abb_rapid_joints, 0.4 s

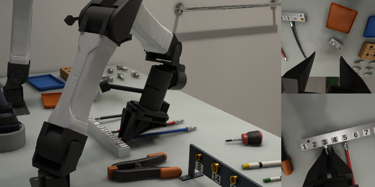R joints 33 32 93 71 79 26, 277 -96 820, -33 2 -95, -8 100 5, 19. L joints 12 7 89 84 91 10, 312 242 955, 0 2 -100, 4 100 2, 75. Camera -97 -1124 1278, 36 88 -30, 93 -37 2
T_ROB_R: MoveAbsJ [33.2,31.9,93.1,70.6,78.8,26.4], vmax, fine, tool0;
T_ROB_R: g_MoveTo 19.2;
T_ROB_L: MoveAbsJ [11.9,7.1,89.3,83.9,90.8,9.8], vmax, fine, tool0;
T_ROB_L: g_MoveTo 75.0;

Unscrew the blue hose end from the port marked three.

T_ROB_R: MoveAbsJ [38.7,38.1,84.6,79.6,90.8,35.3], vmax, fine, tool0;
T_ROB_R: g_MoveTo 0.4;
